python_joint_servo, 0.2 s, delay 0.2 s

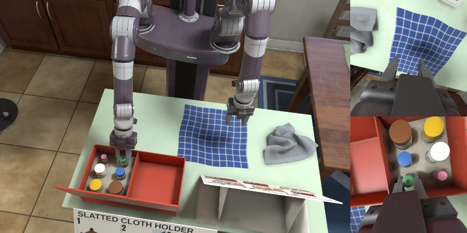R joints -12 51 29 69 -17 5 21, 599 -78 68, 42 7 -90, 14 -99 -1, 27. L joints 23 25 21 119 0 15 -8, 345 310 149, 0 0 -100, 26 -96 0, 55. Torso joints 774. Base. Camera 1094 244 1155, -57 -14 -81, -28 96 3
right.servo_j([-0.213, 0.899, 0.512, 1.203, -0.293, 0.087, 0.362])
right.gripper.move(0.027)
left.servo_j([0.405, 0.439, 0.364, 2.080, 0.004, 0.261, -0.142])
left.gripper.move(0.055)
torso.move(0.774)
base.move(0.000, 0.000, 0.000)

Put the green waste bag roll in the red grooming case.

right.servo_j([-0.213, 0.918, 0.531, 1.170, -0.314, 0.081, 0.383])
right.gripper.move(0.022)
